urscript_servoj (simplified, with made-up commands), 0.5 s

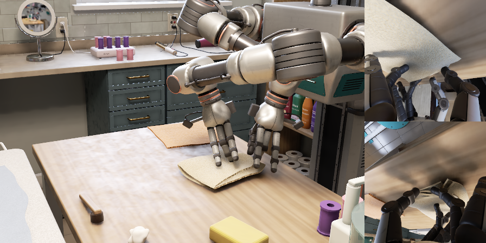R joints 101 -17 -108 110 85 -83 56, 378 150 29, 28 -15 -95, 34 94 -5, 23, tips 0 -21 145, 23 103 129, 0 19 147, -23 99 132. L joints 95 19 -110 94 -77 94 -55, 427 116 29, -27 32 -91, -62 -78 -9, 69, tips 0 44 145, 23 -98 133, 0 -43 147, -23 -98 133. Torso joints 655. Base. Camera 1076 1087 506, -43 -84 -32, -89 45 1
right: servoj([1.7677, -0.3051, -1.8792, 1.9172, 1.4902, -1.4563, 0.9838])
right: rq_move(209)
right: set_thumb([0.000, -0.021, 0.145])
right: set_index([0.023, 0.103, 0.129])
right: set_middle([0.000, 0.019, 0.147])
right: set_ring([-0.023, 0.099, 0.132])
left: servoj([1.6563, 0.3350, -1.9149, 1.6415, -1.3410, 1.6486, -0.9565])
left: rq_move(116)
left: set_thumb([0.000, 0.044, 0.145])
left: set_index([0.023, -0.098, 0.133])
left: set_middle([0.000, -0.043, 0.147])
left: set_ring([-0.023, -0.098, 0.133])
set_torso([0.655])
set_base([0.000, 0.000, 0.0000])

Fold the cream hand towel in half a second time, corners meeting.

right: servoj([1.7545, -0.3104, -1.8941, 1.8992, 1.4777, -1.4490, 0.9753])
right: rq_move(201)
right: set_thumb([0.000, -0.022, 0.145])
right: set_middle([0.000, 0.022, 0.147])
right: set_ring([-0.023, 0.103, 0.128])
left: servoj([1.6537, 0.3373, -1.9152, 1.6414, -1.3403, 1.6462, -0.9569])
left: rq_move(120)
left: set_index([0.023, -0.102, 0.129])
left: set_middle([0.000, -0.039, 0.147])
left: set_ring([-0.023, -0.102, 0.129])
set_base([0.000, 0.000, -0.0002])
